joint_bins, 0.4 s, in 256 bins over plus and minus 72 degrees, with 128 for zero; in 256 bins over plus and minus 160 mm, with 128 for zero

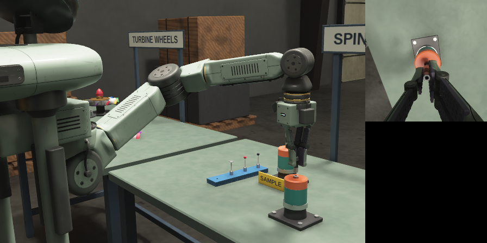R joints -5 117 87 78 64 97 -147, 664 -346 169, 0 0 -100, 94 -33 0, 9. Torso joints 605. Base. Camera -276 -879 502, 69 69 -21, 70 -71 -3

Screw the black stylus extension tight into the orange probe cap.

129 127 129 128 129 128 128 0 128 128 128 128
